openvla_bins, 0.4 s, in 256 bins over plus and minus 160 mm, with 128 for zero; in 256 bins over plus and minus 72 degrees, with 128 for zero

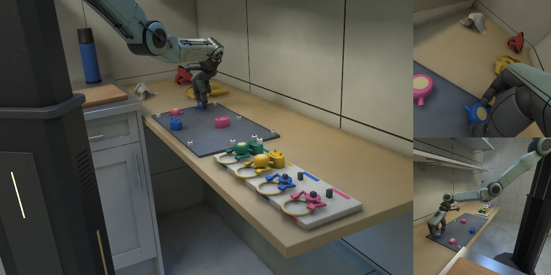R -21 -143 1670, 8 93 36, -32 -32 89, 20, tips 19 28 148, 20 83 150, 8 52 86, -13 49 76. Base. Camera 493, -8 -93 -36

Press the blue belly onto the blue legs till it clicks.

131 107 99 129 135 131 11 128 119 132 127 137 132 128 128 124 128 129 125 128 128 128
